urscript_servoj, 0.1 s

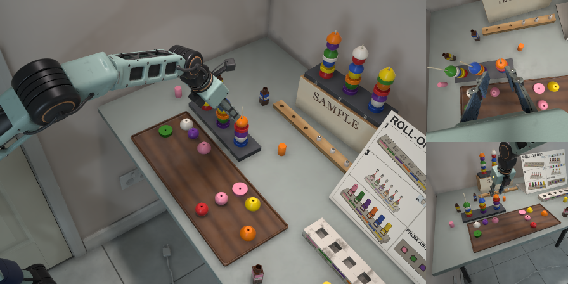R joints 19 54 30 69 -35 35 14, 788 -19 171, 50 3 -87, 7 -100 0, 44. Torso joints 374. Camera 197 -749 1091, 39 53 -75, 80 -60 -1
servoj([0.3328, 0.9358, 0.5313, 1.2059, -0.6099, 0.6098, 0.2480])
rq_move(174)
set_torso([0.374])

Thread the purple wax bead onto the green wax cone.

servoj([0.3907, 0.9406, 0.5986, 1.3009, -0.6166, 0.5456, 0.1142])
